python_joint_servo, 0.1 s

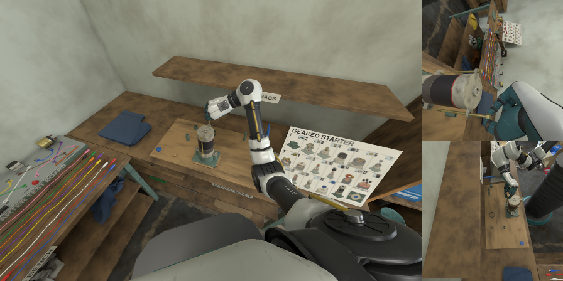R joints 36 15 101 68 -102 -95, 557 -150 287, 60 28 -75, -38 92 4, 0, tips 16 35 124, 16 57 126, 6 44 67, -10 42 59, -22 41 54. Torso joints 426. Base. Head -15 50. Camera 68 -24 724, 62 -17 -77, -27 -96 0
arm.servo_j([0.624, 0.256, 1.763, 1.190, -1.778, -1.658])
arm.gripper.move(0.000)
arm.move_thumb(0.016, 0.035, 0.124)
arm.move_index(0.016, 0.057, 0.126)
arm.move_middle(0.006, 0.044, 0.067)
arm.move_ring(-0.010, 0.042, 0.059)
arm.move_little(-0.022, 0.041, 0.054)
torso.move(0.426)
base.move(0.000, 0.000, 0.000)
head.move(-0.270, 0.870)

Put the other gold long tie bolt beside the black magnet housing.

arm.servo_j([0.595, 0.249, 1.743, 1.173, -1.755, -1.703])
arm.move_thumb(0.015, 0.040, 0.122)
arm.move_index(0.017, 0.050, 0.124)
arm.move_middle(0.006, 0.044, 0.066)
arm.move_ring(-0.010, 0.042, 0.058)
arm.move_little(-0.021, 0.041, 0.053)
head.move(-0.271, 0.870)
